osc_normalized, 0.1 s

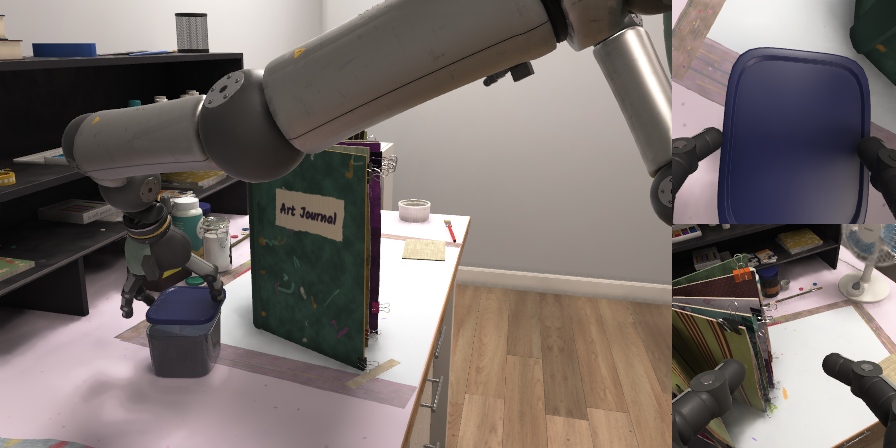R 637 -42 1193, 83 33 -44, 38 -93 1, 50, tips 0 -35 145, 23 102 129, 0 33 146, -23 102 129. L 682 437 870, 37 -31 -87, -52 -85 8, 88, tips 0 58 145, 23 -78 145, 0 -47 147, -23 -78 145. Camera -225 664 1246, 84 -47 -28, -49 -87 0

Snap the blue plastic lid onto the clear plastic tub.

[0.000, 0.000, 0.000, 0.000, 0.000, 0.000, 0.20, 0.000, 0.000, 0.000, 0.000, 0.000, 0.000, 0.000, 0.000, 0.000, 0.000, 0.000, 0.000, 0.003, 0.001, -0.013, 0.000, 0.000, 0.000, -0.16, 0.000, 0.000, 0.000, 0.000, 0.000, 0.000, 0.000, 0.000, 0.000, 0.000, 0.000, 0.000]
